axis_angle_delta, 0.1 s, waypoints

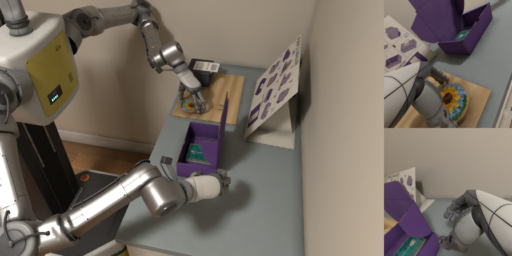R 682 -167 929, -8 79 -61, 99 14 5, 39, tips 14 23 134, 25 79 135, 6 78 135, -11 79 131. L 518 271 828, 2 -1 -100, -86 50 -2, 104, tips 9 10 133, 25 -109 136, 7 -113 135, -11 -44 72. Base. Camera 773 -782 1689, -17 72 -68, 97 22 -1

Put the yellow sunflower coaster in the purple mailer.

right position: 0.0 -0.1 0.0; rotation: 0.12 -0.32 0.94 0.6; gripper: 4.0; thumb: 0.0 0.0 0.0; index: 0.0 0.0 0.1; middle: 0.0 0.0 0.0; ring: 0.0 0.0 0.0
left position: 0.0 0.0 -0.3; rotation: -0.21 -0.21 -0.96 0.8; thumb: 0.0 0.0 0.0; index: 0.0 -0.4 -0.1; middle: 0.0 0.0 0.0; ring: 0.0 0.0 0.0
base: 0.1 0.0 0.0
